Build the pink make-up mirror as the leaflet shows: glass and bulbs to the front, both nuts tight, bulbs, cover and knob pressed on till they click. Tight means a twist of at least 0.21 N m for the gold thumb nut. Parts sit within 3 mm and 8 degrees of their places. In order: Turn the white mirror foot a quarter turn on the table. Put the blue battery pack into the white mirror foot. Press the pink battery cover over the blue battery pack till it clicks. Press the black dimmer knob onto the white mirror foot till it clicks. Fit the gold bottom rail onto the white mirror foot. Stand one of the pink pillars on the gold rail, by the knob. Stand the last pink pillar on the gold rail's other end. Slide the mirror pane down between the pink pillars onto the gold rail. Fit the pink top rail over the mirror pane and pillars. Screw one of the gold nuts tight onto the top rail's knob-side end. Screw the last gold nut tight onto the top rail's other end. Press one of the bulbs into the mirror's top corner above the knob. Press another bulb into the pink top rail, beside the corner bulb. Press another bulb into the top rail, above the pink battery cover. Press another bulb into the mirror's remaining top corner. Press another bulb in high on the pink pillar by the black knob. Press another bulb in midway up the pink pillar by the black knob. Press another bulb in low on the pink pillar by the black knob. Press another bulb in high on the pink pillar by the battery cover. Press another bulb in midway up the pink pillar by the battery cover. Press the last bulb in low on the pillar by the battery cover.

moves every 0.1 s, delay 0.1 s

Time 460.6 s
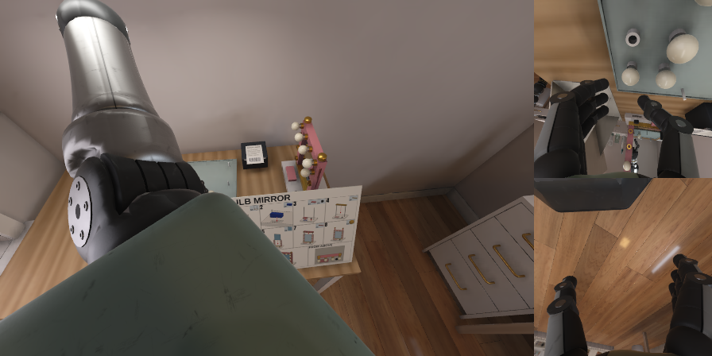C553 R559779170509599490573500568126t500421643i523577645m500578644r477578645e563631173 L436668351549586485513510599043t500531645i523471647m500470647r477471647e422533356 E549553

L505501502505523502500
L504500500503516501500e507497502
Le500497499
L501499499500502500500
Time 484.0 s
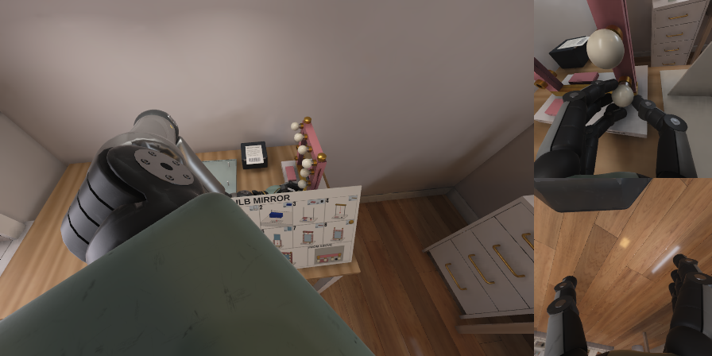C553 R559779170509599490573500568126t500421643i523577645m500578644r477578645e562632173 L526674359586539532523527407027t500522644i523484647m500478647r477500643e426584353 E549553

L499500499t500501500i500499499m500499500r500498500
hold
Lt500505500i500496500m500496500r500494501
L500499499t500509500i500489499m500492499r500485502
Lt500509501i500486500m500492500r500480503
Li500492500m500495500r500479503
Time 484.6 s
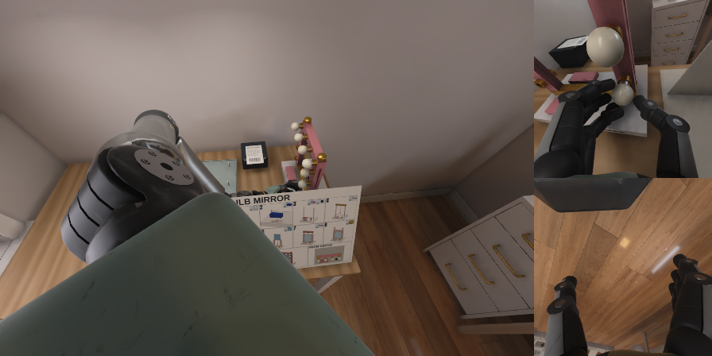C553 R559779170509599490573500568126t500421643i523577645m500578644r477578645e562632173 L525674359586539532523527407035t500526644i523478647m500474647r477493644e426584353 E549553

Lt500502500m500499500r500485501
L492496498m500502500
L481493496t500499500i500501500r500496500
L468488495503502502500
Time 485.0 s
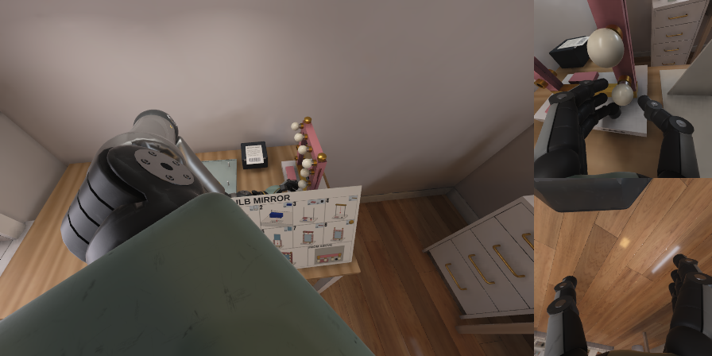C553 R559779170509599490573500568126t500421643i523577645m500578644r477578645e562632173 L524674358586539532523527407044t500531645i523470647m500470647r477473646e425584353 E549553

L458482495508505504500
L454481496516511507500
L454485498524516511500
L454488501529519514500
